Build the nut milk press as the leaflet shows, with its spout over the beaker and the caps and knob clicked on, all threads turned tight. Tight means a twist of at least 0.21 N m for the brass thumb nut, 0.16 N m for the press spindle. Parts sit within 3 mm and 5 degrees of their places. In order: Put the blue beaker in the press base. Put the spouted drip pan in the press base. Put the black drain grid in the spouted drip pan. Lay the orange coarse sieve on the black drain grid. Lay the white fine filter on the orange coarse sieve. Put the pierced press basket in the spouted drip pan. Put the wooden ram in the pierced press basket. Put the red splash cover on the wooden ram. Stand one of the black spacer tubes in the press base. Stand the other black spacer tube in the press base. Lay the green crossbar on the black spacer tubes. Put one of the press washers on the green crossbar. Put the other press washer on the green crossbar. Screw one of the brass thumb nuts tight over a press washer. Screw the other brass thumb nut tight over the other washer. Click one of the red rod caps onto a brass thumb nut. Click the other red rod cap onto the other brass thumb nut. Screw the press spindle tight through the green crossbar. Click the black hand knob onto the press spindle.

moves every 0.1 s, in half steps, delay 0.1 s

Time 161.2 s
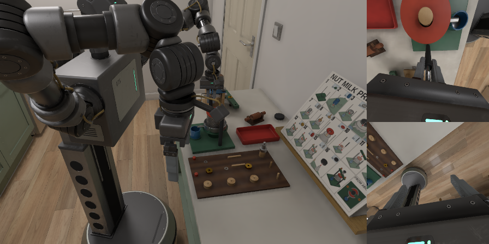C534 R494594354500600500480500402110e432522344 L530653520500600500400500509016e517556574

hold
hold
L500500500
hold
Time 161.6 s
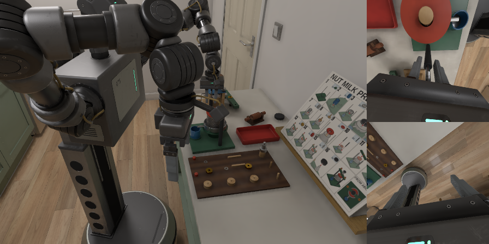C534 R494594354500600500480500402110e432522344 L530653521500600500400500508030e517556574

hold
hold
hold
L500480500
L500456500
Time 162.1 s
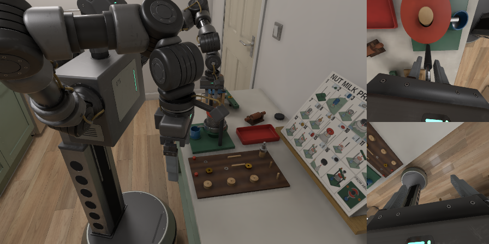C534 R494594354500600500480500402110e432522344 L530652520500600500400500508030e517556574

L500432500
L500420500e466450508
L502410499501494502500e463444502
L506408499503482501504
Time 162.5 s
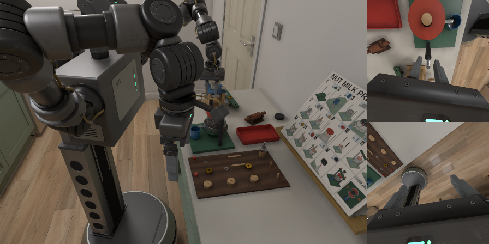C534 R494594354500600500480500402110e432522344 L530639520501600500400501508030e512550575

L516426497510458502500
L524450495514440502510
L525470492515438504500
L522480494512452501500e502474454
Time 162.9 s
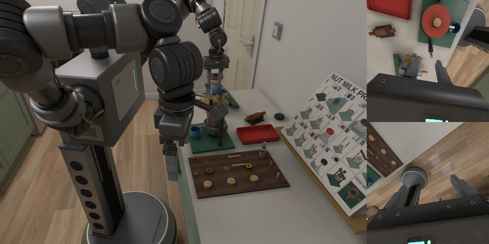C534 R494594354500600500480500402110e432522344 L534626520498600506402500479040e508541571

L512490497507472501500e497478470
hold
hold
hold
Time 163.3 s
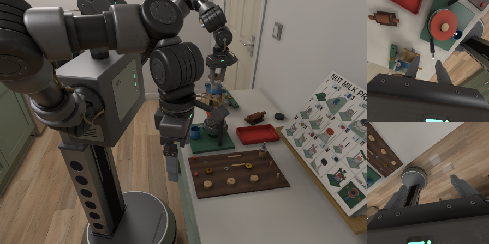C534 R494594354500600500480500402110e432522344 L536624519496599510407500462040e509537565

hold
L500500500
hold
B500500496
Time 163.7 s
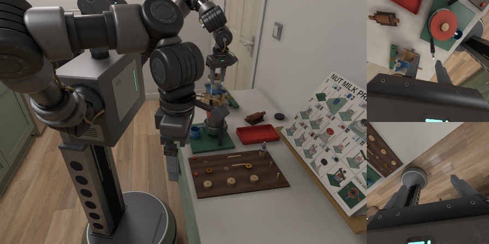C534 R495594354500600500480500402110e432522344 L536624519496599510407500462040e509537565

B500500488
B500500479
L501500497 B500500470
R498500496 B500500462
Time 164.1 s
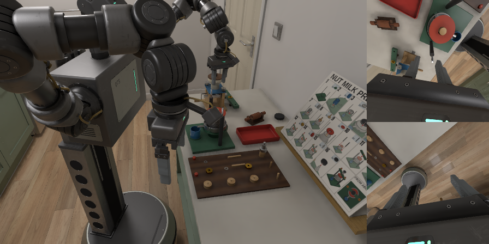C534 R489594350500600500475500403110e425522343 L538624513497599510406500467040e513537560

R496500497 B500500453
B500500447
L499500498 B500500440
B500500434
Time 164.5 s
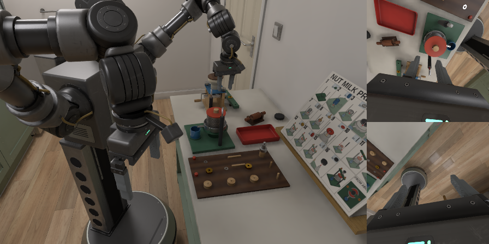C534 R473594341500600500463500407110e412522342 L542624497498599510402500479040e522537548

R497500499 B500500428
L499498498 B500500424
R497500499 L499498498500502500500 B500500419
B500500416
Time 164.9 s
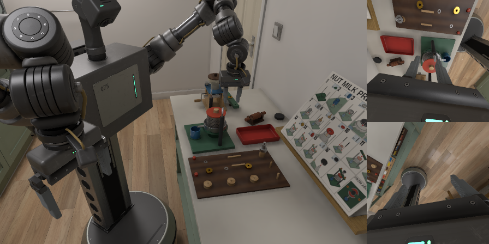C534 R444594331500600500444500417110e386522345 L545624468500599510400500500040e536537524

B500500414
B500500413
B500500413
B500500413
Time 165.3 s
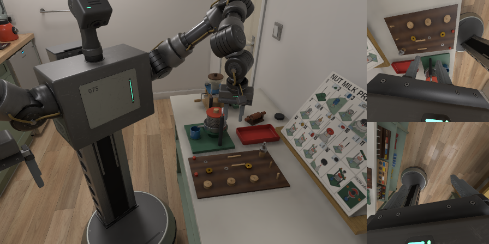C534 R409594327500600500426500433110e356522355 L540624435502599510403500526040e545537492

B500500414
B500500417
B500500420
L501500502 B500500423
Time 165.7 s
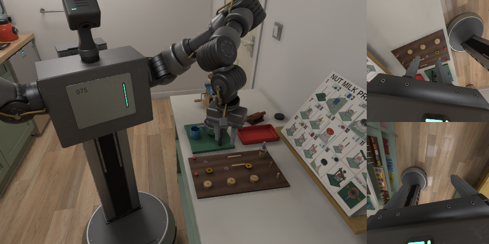C534 R374594332500600500412500453110e329522372 L528624405505599509412500548040e546537459

B500500428
B500500435
B500500441
L501500502 B500500449
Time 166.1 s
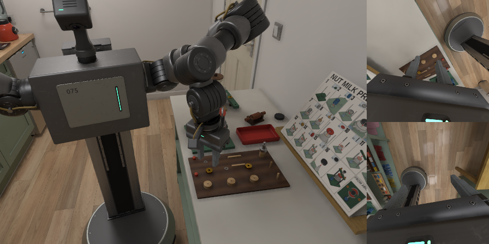C534 R347594342500600500404500472110e310522391 L512624383507599508424500565040e541537431

B500500456
R503500501 L503500501 B500500463
L503500501 B500500471
R504500498 B500500481
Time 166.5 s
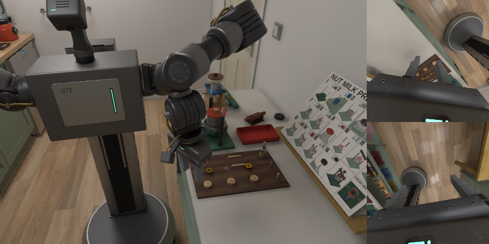C534 R332594351500600500401500484110e301522405 L501624371508599507432500574040e534537414

L503500501500498500500 B500500490
R504498498 L504500503 B497500497
B488500500
B474500501
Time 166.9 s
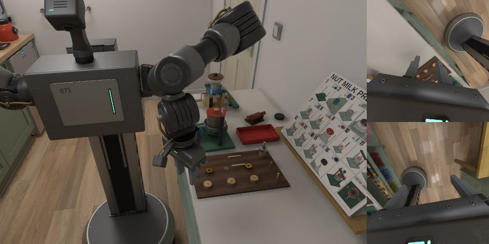C534 R329594353500600500401500486110e299522409 L499624370508599507434500575040e532537410

B460500500
B449500500
B441500500
B436500500
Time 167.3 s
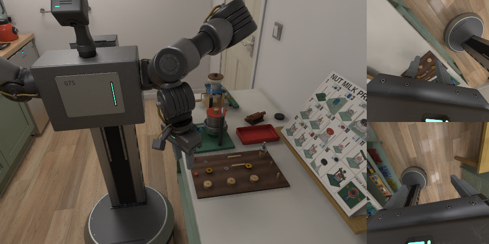C534 R326594374500600500401500486110e296522429 L496624390508599507433500575040e530537431

B434500500
B436500500
B442500500
B450500499
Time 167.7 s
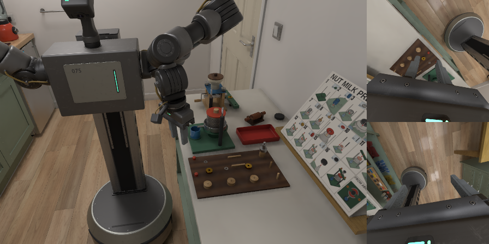C534 R323593397500600500401500486110e293522449 L493624414508599507434500575040e527537451

B461500499
B474500500
B489500501
B497500503
